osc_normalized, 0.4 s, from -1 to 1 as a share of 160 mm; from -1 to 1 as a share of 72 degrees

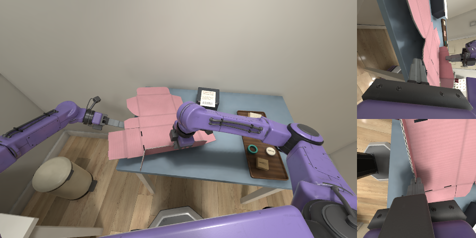R 401 -44 84, 6 22 -97, 99 13 9, 3. L 553 200 63, -5 -85 -53, -53 -43 73, 0. Base. Head -8 53. Camera 124 -10 636, 60 -8 -80, -14 -99 0

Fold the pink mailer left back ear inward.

[0.000, 0.000, 0.000, 0.000, 0.000, 0.000, 1.00, 0.025, -0.258, 0.058, -0.068, -0.008, -0.010, -0.38, 0.000, 0.000, 0.000, 0.000, 0.000]
